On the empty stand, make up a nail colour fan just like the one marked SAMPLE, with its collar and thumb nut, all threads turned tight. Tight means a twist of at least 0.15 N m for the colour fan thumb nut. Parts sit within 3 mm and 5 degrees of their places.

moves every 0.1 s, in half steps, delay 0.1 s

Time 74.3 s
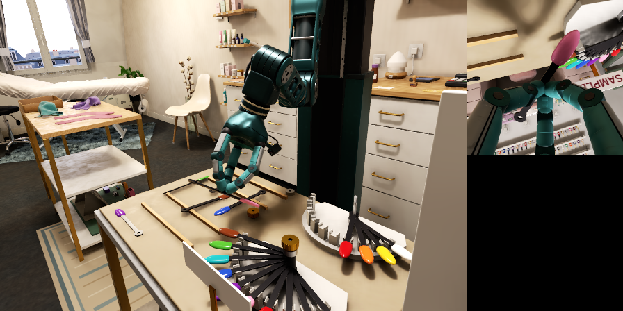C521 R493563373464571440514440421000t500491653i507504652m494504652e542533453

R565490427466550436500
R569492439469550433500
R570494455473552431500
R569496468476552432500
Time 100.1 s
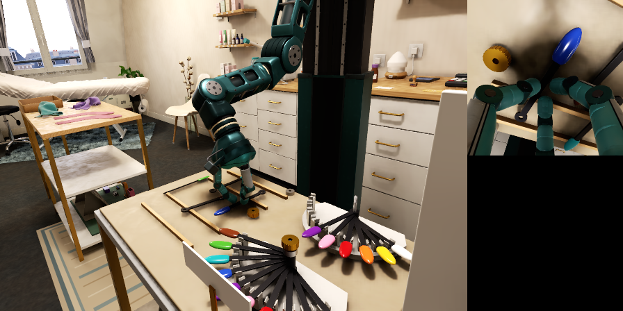C521 R497585405508600505448500585011t500486653i512507653m488507652e531511460

Rt500505500i495497500m504498500
Rt500499500i495497499m504497500
Rt500499500i494497499m505497500
Rm506497500
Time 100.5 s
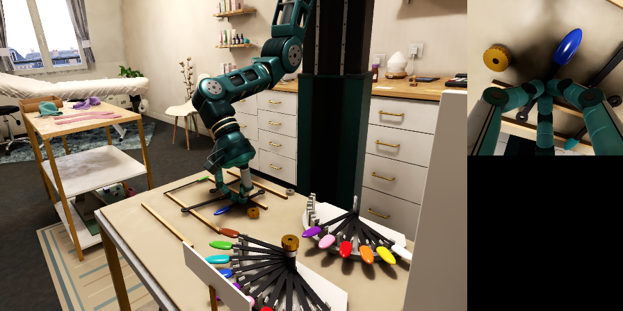C521 R497585405508600505448500585003t500489653i508504653m492505653e531511460

Rt500505498i495497497m504498497
Rt500509497i491495494m508496494
Rt500511495i487493491m511494491
R501498499m511494493
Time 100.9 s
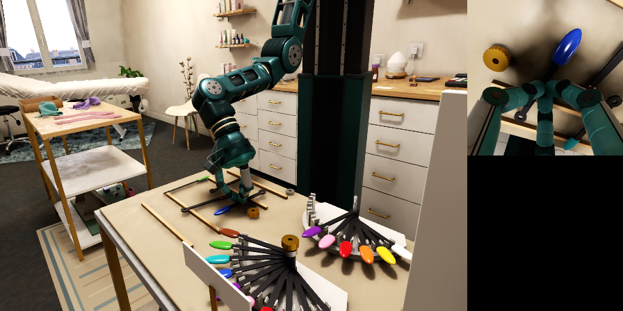C521 R497585405508600505448500585000t500491652i507504653m493504652e531511460

R501494499
R500488500i488493493
R500482500
R499482501
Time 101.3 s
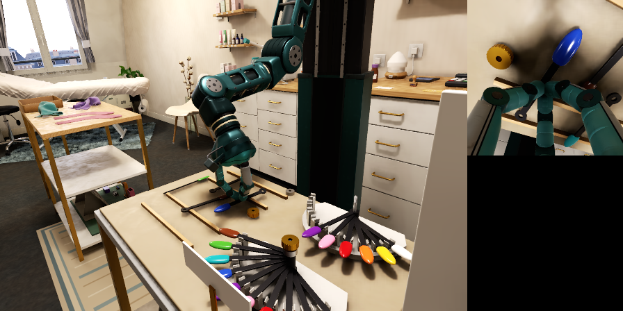C521 R497583405508600505448500585000t500491652i506503653m494504652e531511460

hold
R500498500
hold
hold
R509478492496502504500
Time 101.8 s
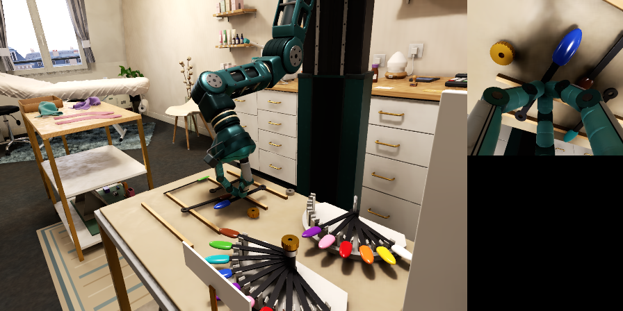C521 R497582405508600505448500585000t500491652i506503653m494504652e532511460

R520458481490504510500
R545452466474510519500
R566450448460514527500
R581454437463516519500
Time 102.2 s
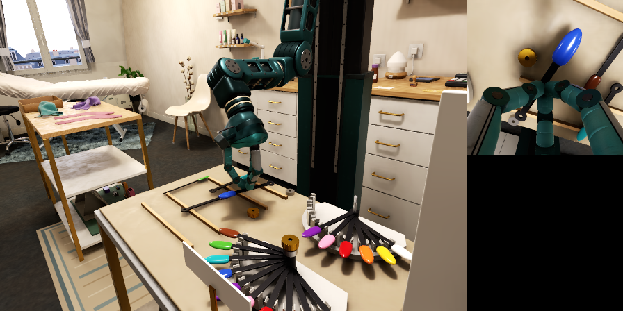C521 R504573399497600491452507588000t500491652i506503653m494504652e540514466

R587464426473516506500
R585474419485516495500
R584482417497518489500
R580490418519516485500
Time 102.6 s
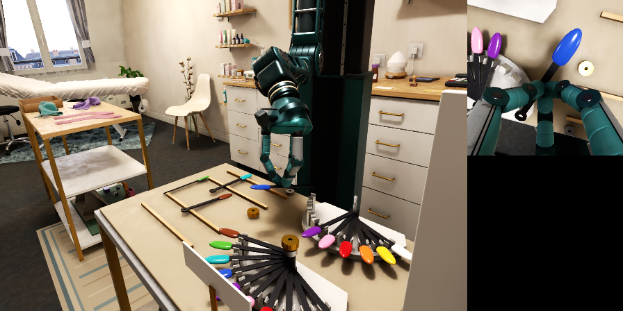C521 R524565380492597477465519592000t500491652i506503653m493504652e549516469

R574496427534514484500
R556502443531512489500
R538512464521508493500
R519510485510504496500
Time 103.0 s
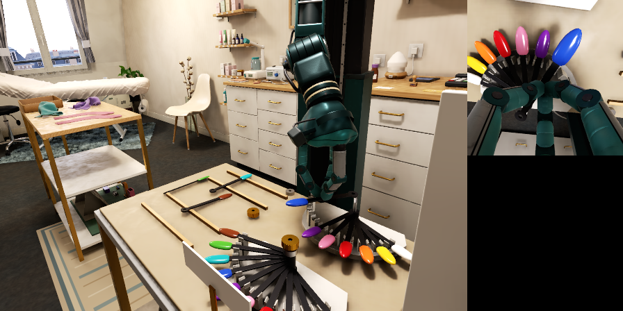C521 R536566368499600498474502597000t500491652i506503653m493504652e547512453

hold
R499498501500500500500
hold
hold
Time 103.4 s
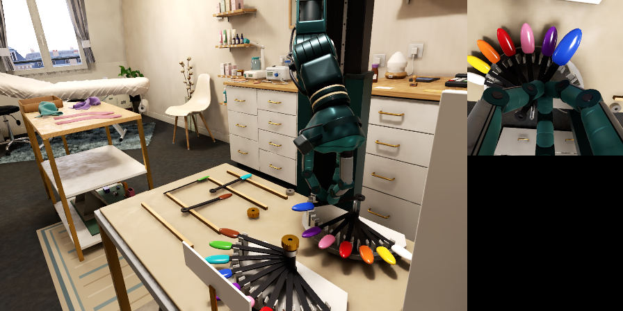C521 R538566367500600500475499597000t500491652i506503653m493504652e547510449

R500502514490500496500
R498502530483498491500
R499502534483498491500
R498504524486500494500
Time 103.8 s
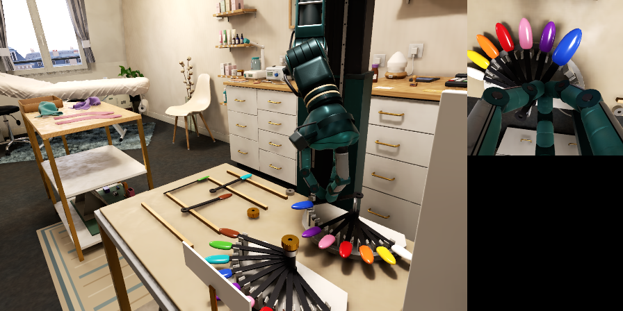C521 R538567371504600493474508596000t500491652i506503653m493504652e548512455

R500508511
R501510501499500499500
R501508499
hold
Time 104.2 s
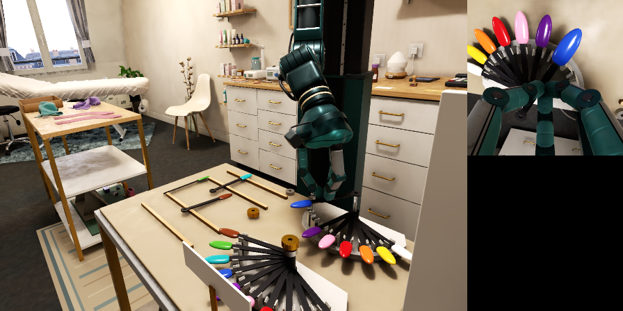C521 R538568373506599488475513596000t500491652i506503653m493504652e548514460

hold
hold
hold
hold
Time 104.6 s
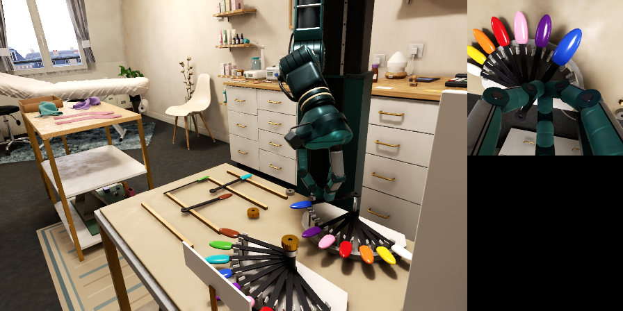C521 R538568373506599488475513596000t500491652i506503653m493504652e548514460

R499502499
R499506499
R500506500
R500504500
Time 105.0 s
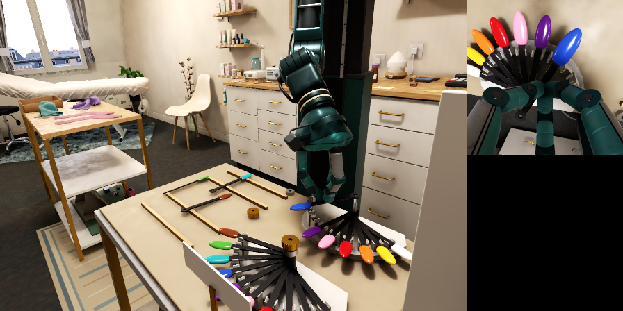C521 R538569373506599488475513596000t500491652i506503653m494504652e548514460

R500504500
hold
R500502500
hold
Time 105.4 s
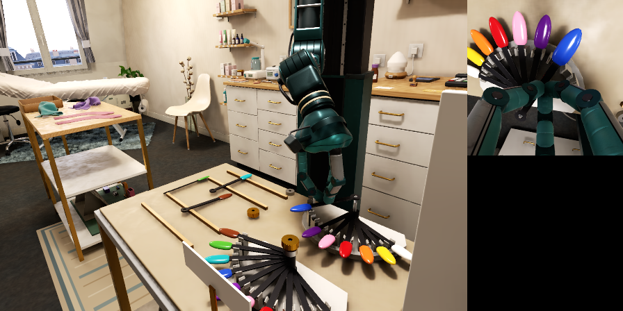C521 R538570373506599488475513596000t500491652i506503653m493504652e548514460

hold
R500522500
R500542500
R500534500
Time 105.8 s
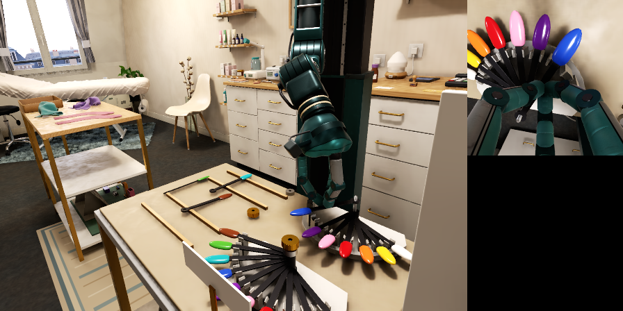C521 R538575373506599488475513596000t500491652i506503653m493504652e548514460

R500518500
hold
hold
hold
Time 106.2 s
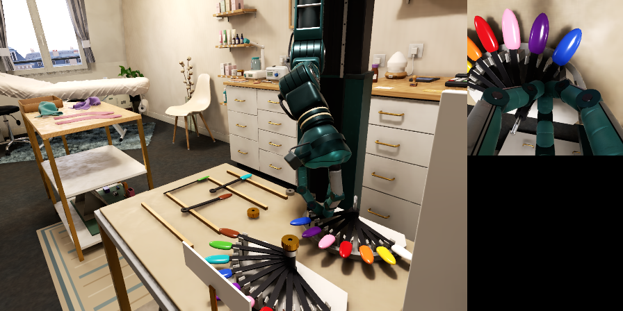C521 R538577373506599488475513596000t500491652i506503653m493504652e548514460

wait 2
Rt500506497i493496495m506496496
R500498500t500499499i501501498m499501499
Rt500494500i507504499m493504500
Rt500493500i507504500
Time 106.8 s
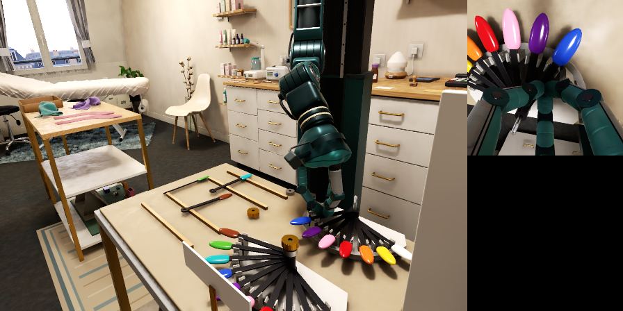C521 R538577373506599488475513596000t500491652i506504652m493504652e548514460

hold
Ri505503502
hold
Ri505503502
